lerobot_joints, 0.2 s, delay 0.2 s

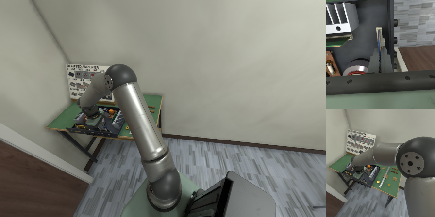R joints 24 38 31 99 -24 51 -13, 572 -16 79, -1 0 -100, -50 87 0, 2. Torso joints 475. Camera -18 85 688, 43 -57 -70, -80 -60 0
{"j1.pos": 24.3, "j2.pos": 37.6, "j3.pos": 30.9, "j4.pos": 98.6, "j5.pos": -23.8, "j6.pos": 51.0, "j7.pos": -13.1, "grip.pos": 2, "t1.pos": 474.9}

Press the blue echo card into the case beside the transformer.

{"j1.pos": 24.0, "j2.pos": 38.3, "j3.pos": 30.4, "j4.pos": 98.8, "j5.pos": -24.2, "j6.pos": 50.0, "j7.pos": -12.8, "grip.pos": 0, "t1.pos": 474.9}
